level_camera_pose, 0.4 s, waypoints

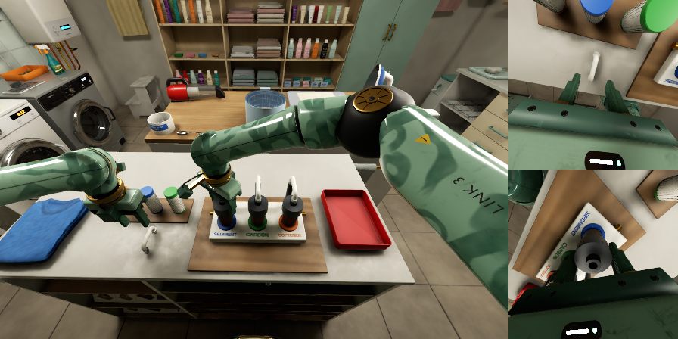R -89 462 315, 0 100 1, -80 0 61, 57. L -328 470 266, 0 100 1, 100 0 -2, 46. Base. Head 0 45. Camera 591, 0 71 71, 100 0 0
R478615329500600501420500561057 L418618316500600501600500498046 B500500500 E500500

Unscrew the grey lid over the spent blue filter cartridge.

R478616328500600500405500468047 L414608336500600500600500498064 E499500
